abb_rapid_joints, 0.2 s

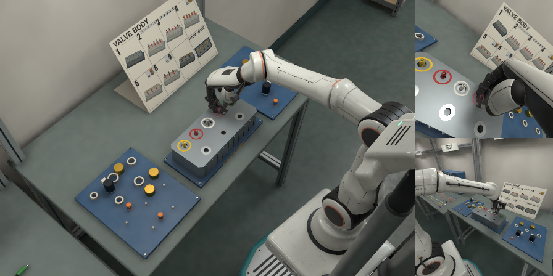R joints 2 -5 116 5 41 -33, 587 40 96, -3 3 -100, 98 19 -2, 3, tips 22 54 177, 34 79 178, 9 77 178, -15 60 82, -31 59 74. Torso joints 387. Base. Camera -111 679 1224, 45 -38 -81, -64 -77 0
MoveAbsJ [1.9,-4.5,115.7,5.2,40.9,-33.3], vmax, fine, tool0;
g_MoveTo 3.3;
Set_thumb [21.6,53.6,176.7];
Set_index [34.3,78.9,178.4];
Set_middle [9.1,77.3,178.3];
Set_ring [-14.6,59.5,81.7];
Set_little [-30.9,58.5,74.4];
Set_torso [387.1];
Set_base [0.0,0.0,0.0];

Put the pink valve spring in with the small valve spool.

MoveAbsJ [1.9,-4.5,115.7,5.2,41.0,-33.3], vmax, fine, tool0;
g_MoveTo 6.9;
Set_thumb [21.6,51.5,176.6];
Set_index [33.6,80.1,178.2];
Set_middle [9.1,79.7,178.2];
Set_ring [-14.9,59.9,81.4];
Set_little [-30.3,58.5,74.4];
Set_base [-0.1,-0.1,0.0];
